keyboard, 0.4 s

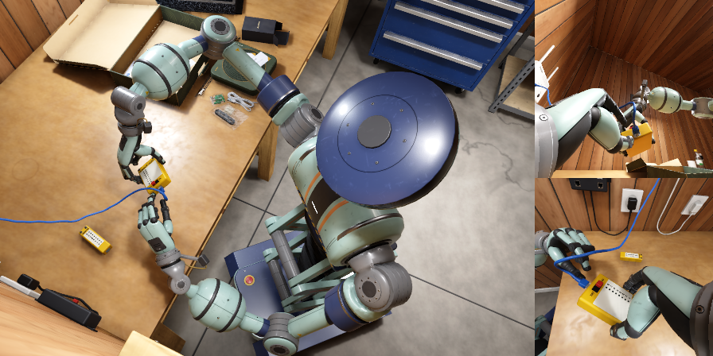R -282 991 538, 47 88 -4, -75 37 -55, 60, tips 14 9 124, 24 84 126, 6 84 125, -10 43 56. L -247 976 439, -14 12 98, 46 88 -4, 13, tips 15 -27 124, 15 -66 125, 7 -43 74, -10 -40 66. Camera 1142, 4 88 46, 100 -4 0

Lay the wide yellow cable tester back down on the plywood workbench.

R> f1 x15 L> d17 s44
